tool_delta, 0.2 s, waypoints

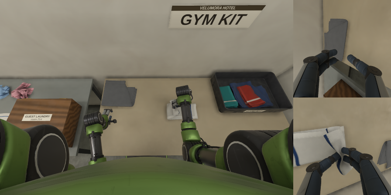R 222 896 360, -29 96 0, -96 -29 0, 2, tips 0 -12 144, 12 6 146, -12 7 146. L -259 842 277, 7 74 67, 1 67 -74, 25, tips 0 21 145, 12 -20 147, -12 -20 146. Base. Head 0 64. Camera 1028, 0 90 44, 100 0 0

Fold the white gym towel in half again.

R499477501502500500498t500528484i500476486m500477487 L500500500500500500499t500500500i500500500m500500500 B500500500
